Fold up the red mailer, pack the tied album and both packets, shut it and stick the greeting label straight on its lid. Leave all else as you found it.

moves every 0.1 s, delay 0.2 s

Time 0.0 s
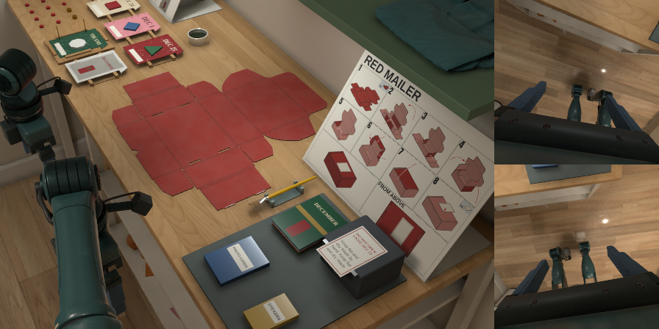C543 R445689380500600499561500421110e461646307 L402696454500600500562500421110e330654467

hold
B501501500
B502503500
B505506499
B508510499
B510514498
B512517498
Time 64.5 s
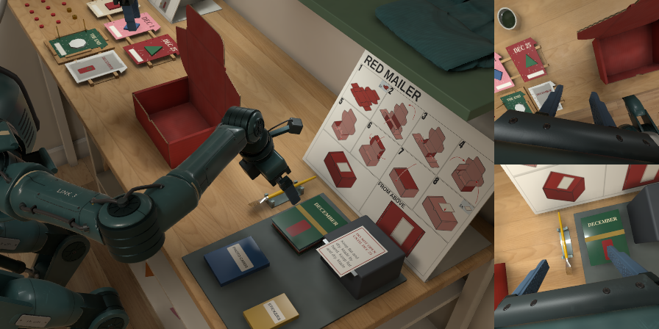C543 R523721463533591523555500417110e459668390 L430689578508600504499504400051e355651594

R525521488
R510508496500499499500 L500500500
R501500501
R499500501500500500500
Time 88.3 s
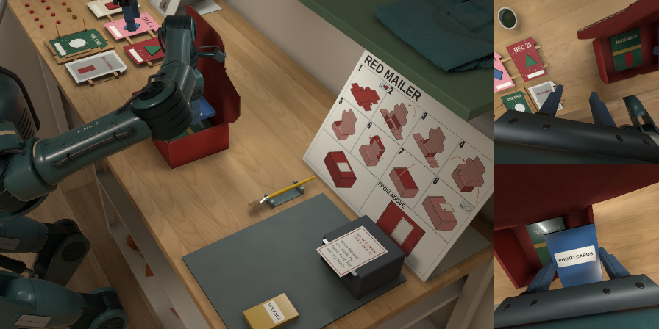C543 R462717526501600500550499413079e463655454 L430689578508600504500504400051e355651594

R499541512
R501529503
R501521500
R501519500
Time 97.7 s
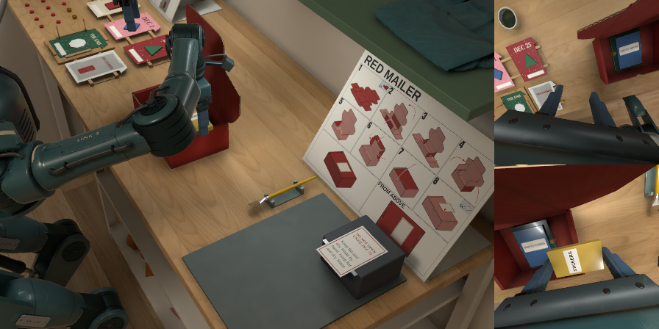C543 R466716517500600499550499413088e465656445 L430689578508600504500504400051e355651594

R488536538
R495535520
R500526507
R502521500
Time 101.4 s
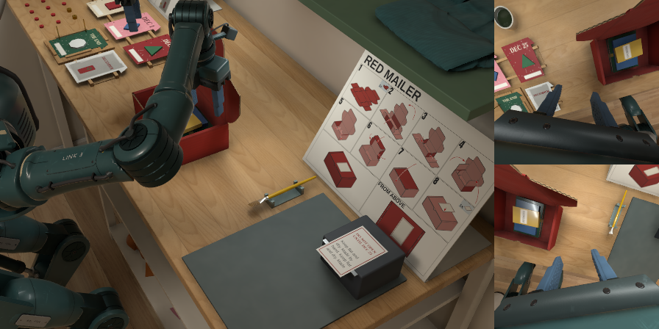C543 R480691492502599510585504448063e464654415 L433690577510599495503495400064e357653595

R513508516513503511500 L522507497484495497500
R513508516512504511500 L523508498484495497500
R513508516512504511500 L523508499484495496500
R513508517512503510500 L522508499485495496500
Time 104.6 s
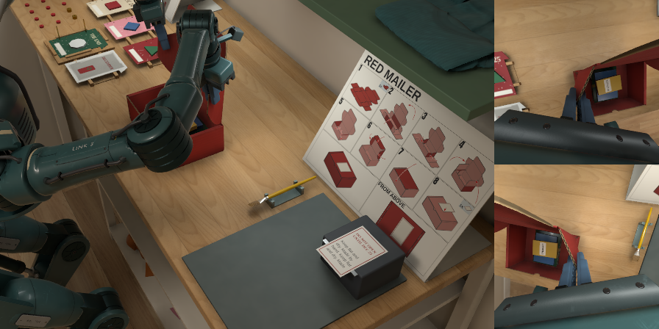C543 R481700512507597522581507442004e466655425 L450699567523597496514493401005e367655591

R494501499500511496500 L496501495503491498500
R486502502503521493500 L494501487505484494500
R484502505505528491500 L494502485506476491500e493484496
R488502508507530491490 L498503488504471490490e497483493
R491503511508531491500 L501503491503468489500
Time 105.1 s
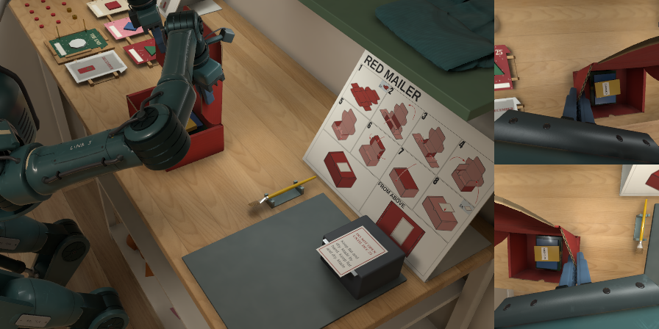C543 R477701513521595522566503425003e465651425 L449700562529595507532497405004e365652590

R493504512509529491500 L503504494503469488500
R496505508508516489500 L501505500505483487500
R498507503507502487500 L498508505507498487500
R498508502507497486500 L496509507508503486500
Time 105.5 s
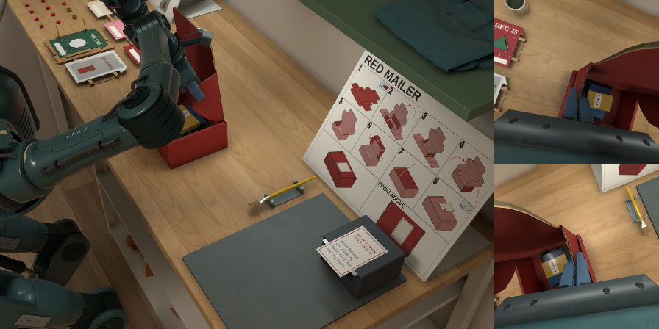C543 R473703517542589520538503408002e463646432 L450702559538589526562496422003e366646586

R498509502509499485500 L497510506508500485500
R499510502509501485500e499499503 L498512506508499484500
R499512502509501486500e500500507 L498513505508499485500
R499513502510501486500 L498514505508499484500
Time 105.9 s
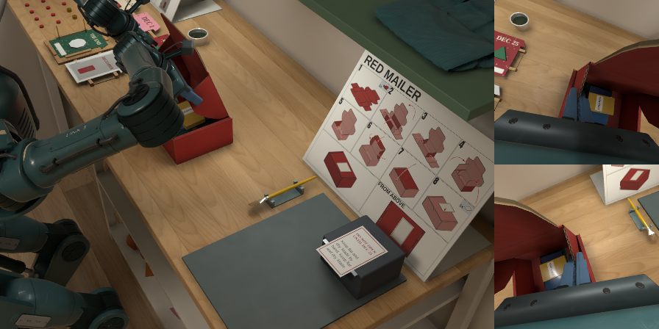C543 R472707518558575531542505410002e463646432 L448706561556575535558495419003e362648589

R499514501510501485500 L498515505508498484500
R497515499509501485500 L497516503507498484500
R496513498509501487500 L495515501507499485500
R497509497507501492500 L496510500504499490500
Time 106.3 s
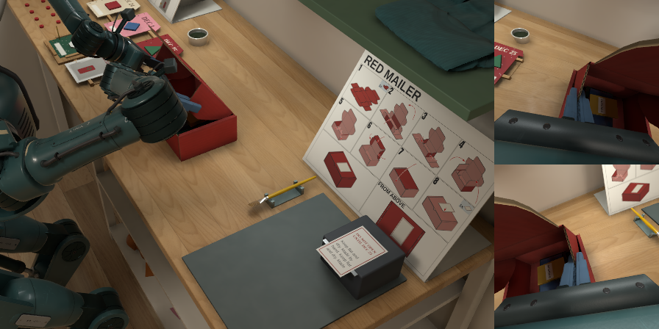C543 R471712519573556539544507410002e464649437 L448712562570557543557493418003e364652591

R499504498 L497505500
hold
R500500499
hold
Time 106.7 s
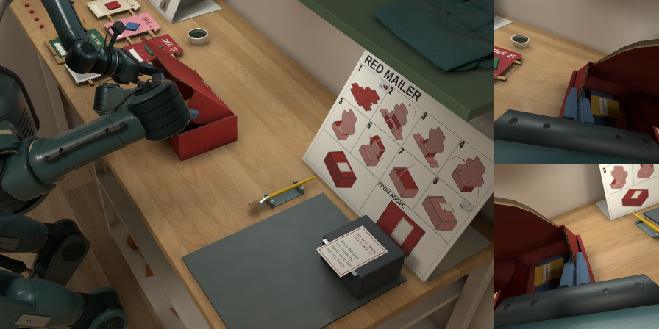C543 R470715518577548542544508411002e465652440 L447714561574549546556492418003e367655591

hold
R500500499501500501528
hold
hold
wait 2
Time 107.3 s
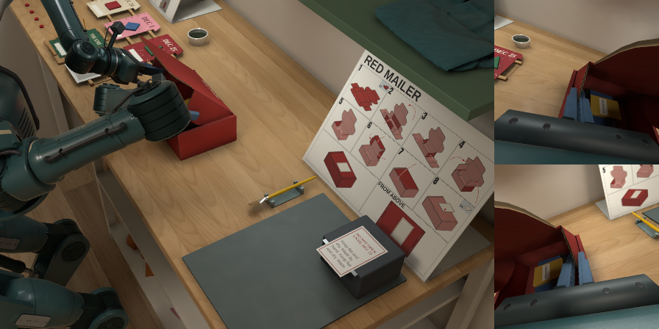C543 R470715518577549542544508411017e465652440 L446714561574548546557491418003e366655591

hold
R496496497497499504500
R487489492491497510500
R479483487486495515500
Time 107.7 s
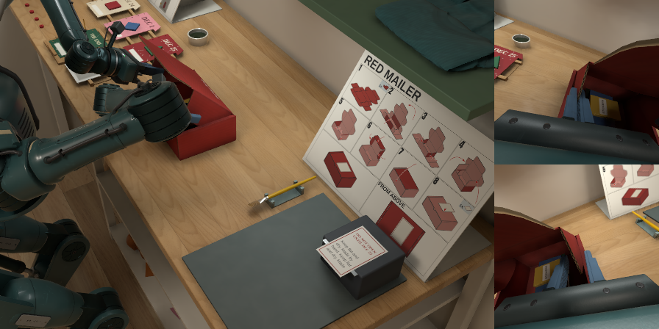C543 R470715518576549542544509411030e464651439 L446714561574548546557491418002e366655591

R476481486485494518500
R487484480488495515500
R507489470
R524489467497499506500
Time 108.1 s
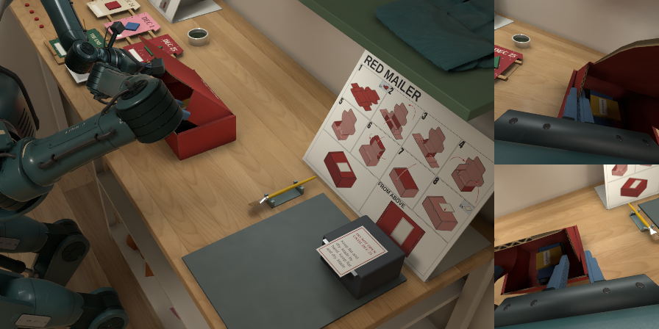C543 R462708512560571536549502413030e461644427 L446714561574548546557491418002e366655591

R530482474497499511500
R530473490496499515470
R527466507495498517500e496494501
R520463521495498518500 Le499498499
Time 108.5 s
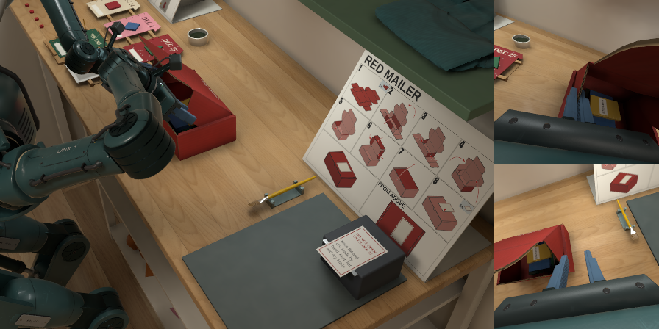C543 R471701501549581533551504414030e460648409 L446714561574548546557491418002e366655591

R510464529496498518500
R497472534496498518500
R482482537496498518500
R472489539496498515500
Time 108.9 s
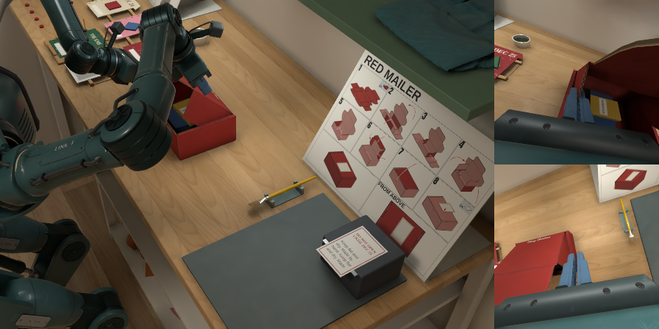C543 R478686510525593528551511415000e460643422 L446714561574548546557491418002e366654591

R469491539498499509500
R466497535499500505500e492491534 L500501500499500500528
R462507527e492492524
R469511517e494495514 L495496497498501505500
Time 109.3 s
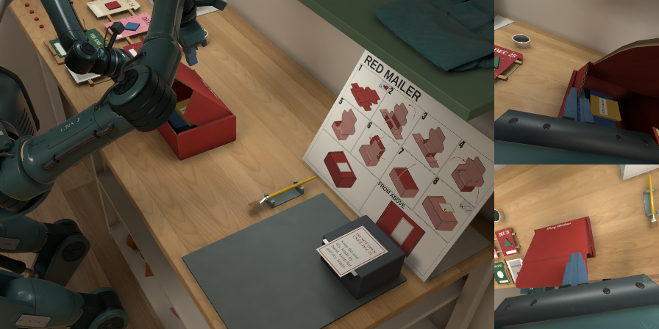C543 R466681526507597523550517415000e458640440 L446714561574548546557491418003e366654591

R484507508 L485488492495503513500
L477482488493505520500
L474481487493505522500
L475483500494504517500
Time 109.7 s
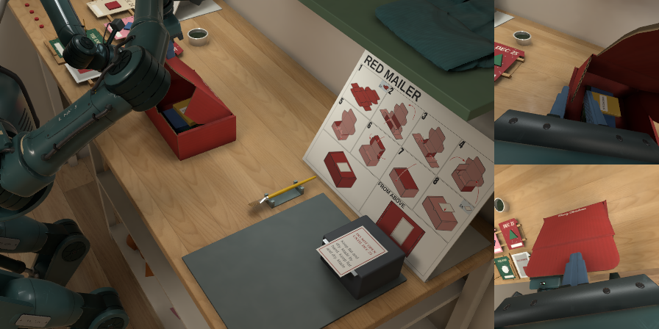C543 R456684532506597523550517415000e456639444 L442711559569559542556494417030e360649591

L476488525497502509500
L487495543496501508500
L505501547492500514500
R496506496 L523505541489500519540e509505501
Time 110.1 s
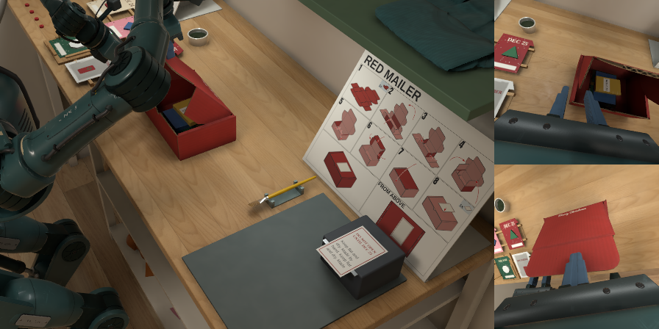C543 R456684532506597523550517415000e456639444 L432705564557575534552499415030e345648595

R487515491500500501500 L536508532489501521500e534502493
R481521489499499502500 L541509524490501520500e550505487
R482521490 L541509515490501518500e555509482
R485520492499500502500 L539508509491501517500
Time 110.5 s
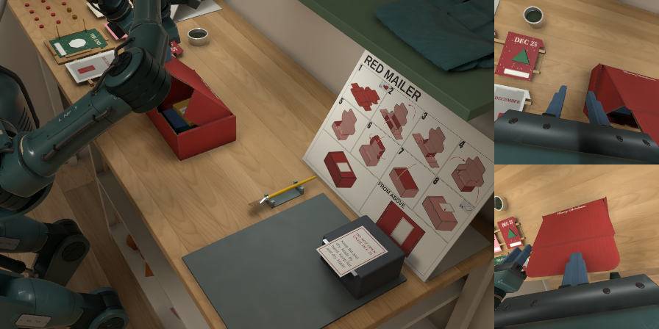C543 R452688530506597523550517415000e457639442 L442707580535592520552500414047e356650593

R488519492499500502500 L536506499492500515500
R489519493 L532504486492500514500
R490519494499500501500 L530502478493500513500
R490522494499500502500 L531504472495500510500
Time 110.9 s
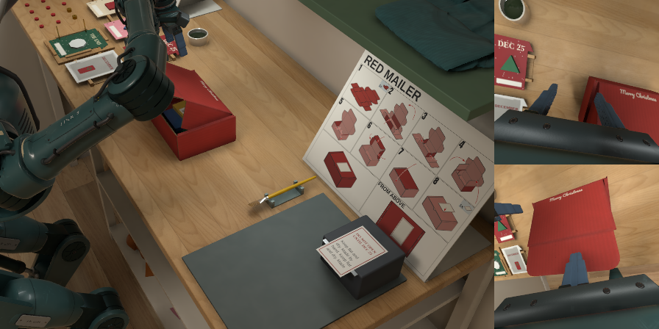C543 R446696526503598522550517415000e459641440 L458711582511599507552500414070e380656582

R489526493499499503500 L534507465
R490530493498499502500e505507501 L532514461
R491532494498500502500e504507504 L527523460
R493532496499500502500e505510505 L518524469500500499500
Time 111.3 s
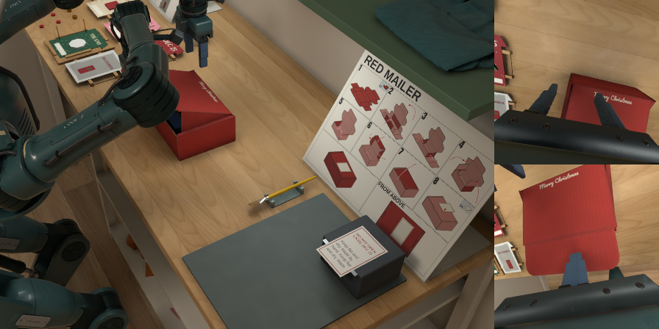C543 R442706524500598521550518415000e461645440 L471713569499600500551500414070e398664563

R495532497499499503500e506513505 L508513485
R497525499 L502502498
R498514499
hold
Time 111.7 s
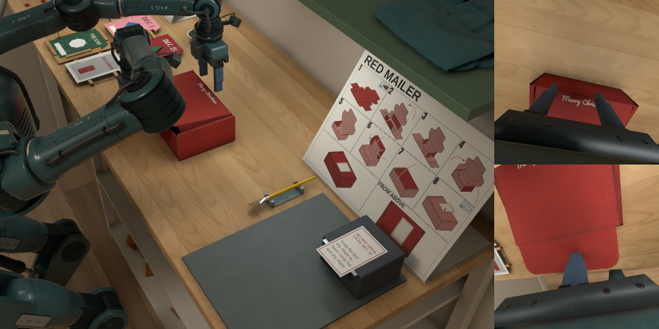C543 R439720522497598519550517415000e463649442 L477720559500600500551500414070e402668557

R500501500
L500500500
hold
hold
L499509501
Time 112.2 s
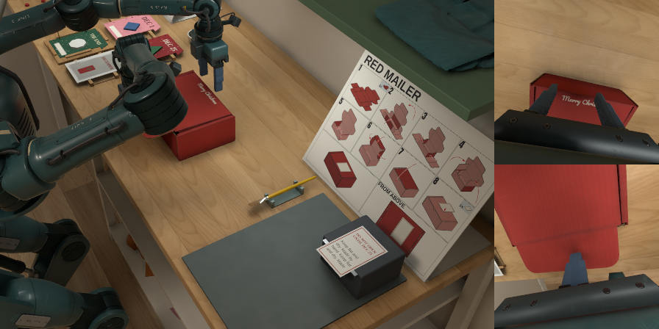C543 R439722522497598518551517415000e463649442 L478720559500600500551500414070e402668557

R500500500 L498516501
R498503499 L498514501
R494507497500501500500
R489514494
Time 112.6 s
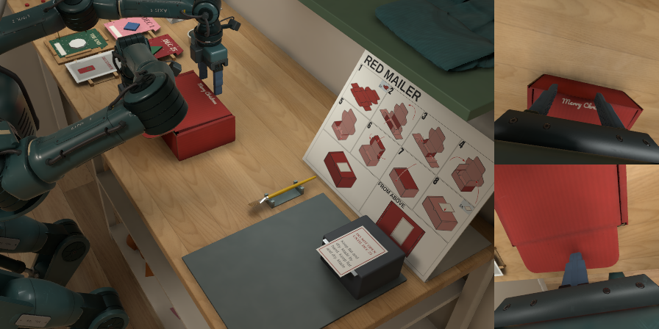C543 R439722522497598519551517415000e463649442 L477723559501600500551500414070e402669559

R486518492
R491520495
R499520499
R505519502
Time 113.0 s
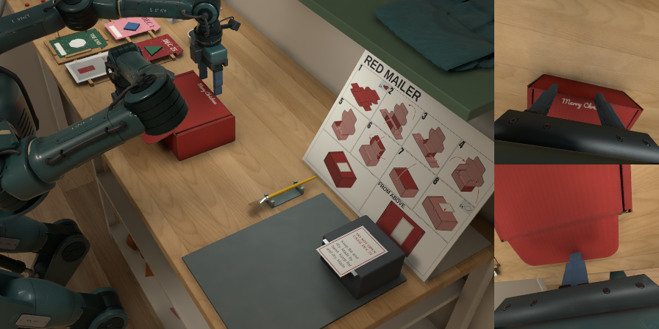C543 R435727519498598519550518415000e464650443 L477723559501600500551500414070e402669559

R506518503
R506517503
R506517503
R504519502
